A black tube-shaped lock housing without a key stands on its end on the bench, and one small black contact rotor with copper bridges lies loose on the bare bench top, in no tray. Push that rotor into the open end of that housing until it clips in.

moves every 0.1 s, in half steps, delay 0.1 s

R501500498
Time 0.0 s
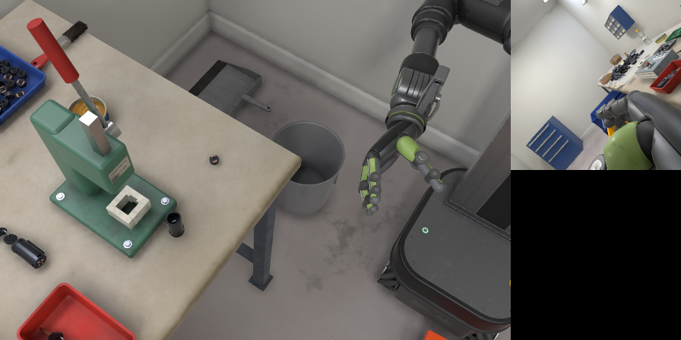C561 R560684335528496404404501471084t516498613i525600610m507602614r489602610l471598591e605699454

Ri499500500m500499500
Ri497500500m499483499r499492502l500498501
R502498497i495500500m499459487r498467499l501481506
Ri494500499m500453466r499447479l502457498
Ri495500499m500470463r500457457l503451476
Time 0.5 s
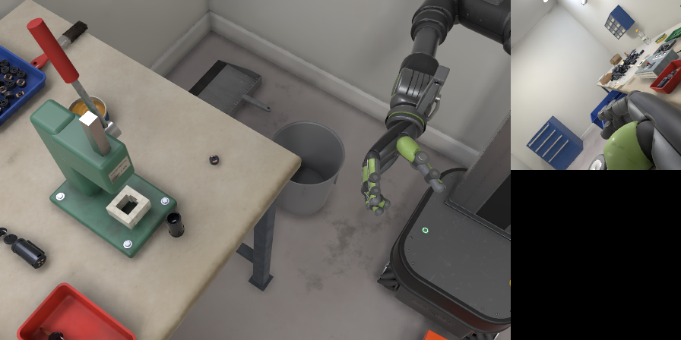C561 R560684335528496404404501471071t516498613i521600610m506571608r487578612l471585596e605699454

R501500498m501489472r501480457l503469463
Rm501497489l501490472
Rm500498495l500501488
Rm500500497r500500497l500500495
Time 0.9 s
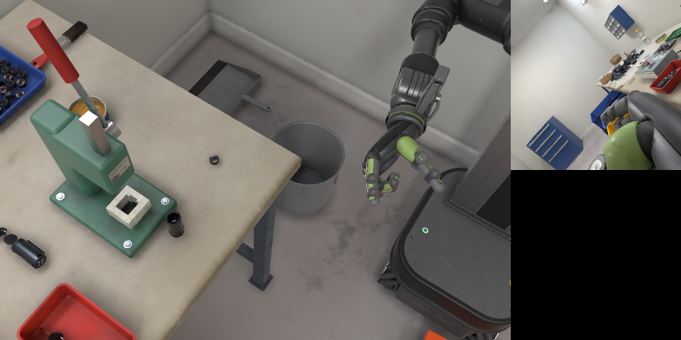C561 R560684335528496404404501471061t516498613i517600609m506550573r488546566l474544561e605699454

Rm500500498
R496502502503502500500t500504500i499493500
R485506511508506499500t500509499i501485493
R472512522515512496500t500512494i502483488
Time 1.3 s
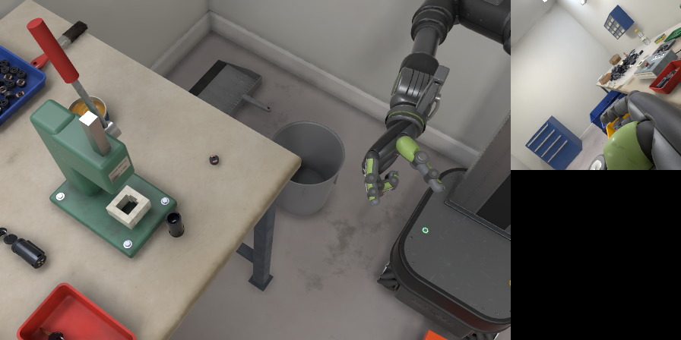C561 R560684335528497404404502472056t516500613i517595609m506550571r488546564l474544558e605699454

R458518531521518495500t501512489i502489489
R448524539526522494500t502512486i501491495
R440528546532524493500t502510489i501498499
R438530549533526492500t501510494i501495500
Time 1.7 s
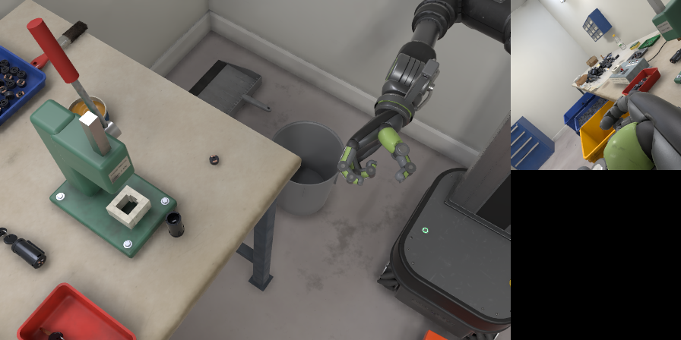C561 R550688342516511402402509485031t518517601i519578598m506550571r488546564l474544558e608699455

R436532548533526492500t500503500i500498500
R436532545533528492500t500507498i501489497m500500498r500500498l500500499e485494497
R436534545535528493500t500502499i500498500m500500499r500501500l500500501e481492496
R437534544535526493500t500503499l500500501e475486494
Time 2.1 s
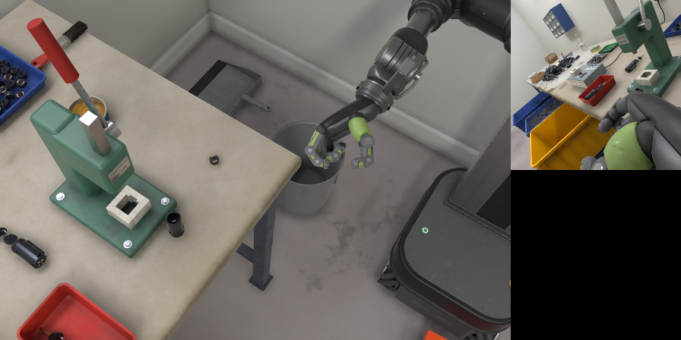C561 R537696352500533406401516506020t518525598i520571596m506550570r488546563l474544557e607697456

R436536545535526493500m500500501r500500501e470482491
R437536544533526492500e467480491
R439538545533528492500i500501500
R441540541535528493500
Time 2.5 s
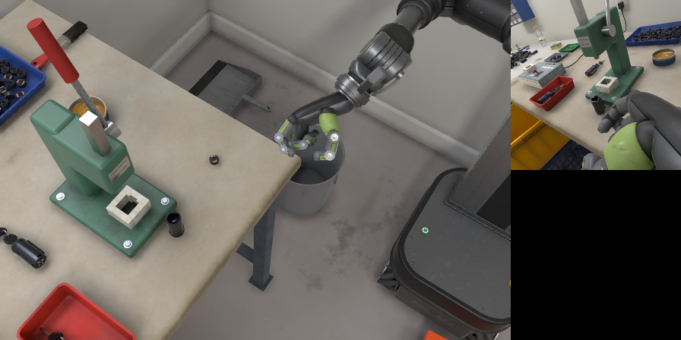C561 R524703361487553417405517526019t518527598i520573598m506550571r488546564l474544558e602694454

R441544541535528493500
R442546540535526493500
R442550540535526493500
R444552537535526493500
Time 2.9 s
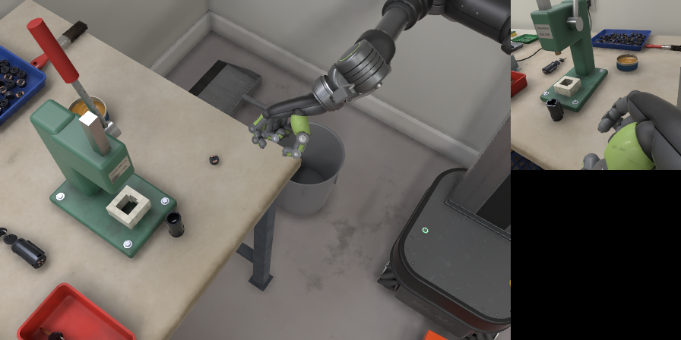C561 R512713370476572435413514547019t518526598i520574598m506550571r488546564l474544558e594689451

R447556533533528492500
R451558531532526493500
R460556525529524494500
R469550520523518495500
